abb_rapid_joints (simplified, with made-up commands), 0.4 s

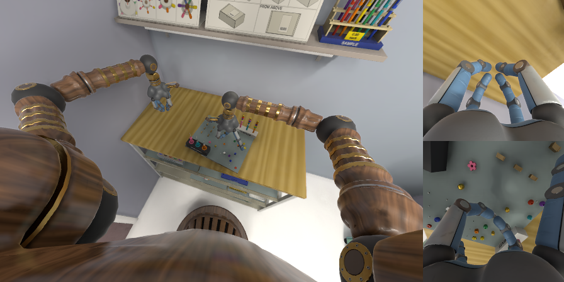R joints 22 71 -97 97 70 -86 114, 626 29 884, 0 0 -100, 79 -61 0, 6, tips 0 -12 163, 141 0 162, 0 13 163, -140 0 162. L joints 61 84 -99 89 84 -81 101, 715 444 961, 0 0 -100, -32 -95 0, 19, tips 0 20 179, 20 0 179, 0 -19 179, -19 0 179. Torso joints 388. Base. Camera 107 16 1619, 53 10 -84, 19 -98 0
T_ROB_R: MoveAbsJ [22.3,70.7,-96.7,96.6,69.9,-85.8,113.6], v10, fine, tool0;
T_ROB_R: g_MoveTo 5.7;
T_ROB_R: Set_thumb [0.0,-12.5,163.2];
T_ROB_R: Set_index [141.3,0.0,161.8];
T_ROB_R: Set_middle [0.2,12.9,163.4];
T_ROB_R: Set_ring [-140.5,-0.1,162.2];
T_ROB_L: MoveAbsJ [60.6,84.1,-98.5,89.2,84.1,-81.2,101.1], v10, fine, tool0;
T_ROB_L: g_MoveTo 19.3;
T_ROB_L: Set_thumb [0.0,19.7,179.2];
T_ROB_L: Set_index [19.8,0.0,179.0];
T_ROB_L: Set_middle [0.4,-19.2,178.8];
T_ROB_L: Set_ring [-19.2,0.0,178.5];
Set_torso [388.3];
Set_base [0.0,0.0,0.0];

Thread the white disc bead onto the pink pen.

T_ROB_R: MoveAbsJ [15.6,75.2,-91.1,99.6,75.0,-91.3,118.8], v300, fine, tool0;
T_ROB_R: g_MoveTo 0.5;
T_ROB_R: Set_thumb [0.0,-10.7,161.8];
T_ROB_R: Set_index [134.1,0.0,167.3];
T_ROB_R: Set_middle [0.2,9.0,160.5];
T_ROB_R: Set_ring [-132.9,-0.1,167.8];
T_ROB_L: g_MoveTo 19.1;
T_ROB_L: Set_index [19.7,0.0,179.0];
T_ROB_L: Set_middle [0.4,-19.3,178.9];
T_ROB_L: Set_ring [-19.5,0.0,178.7];
Set_base [0.0,0.1,0.0];
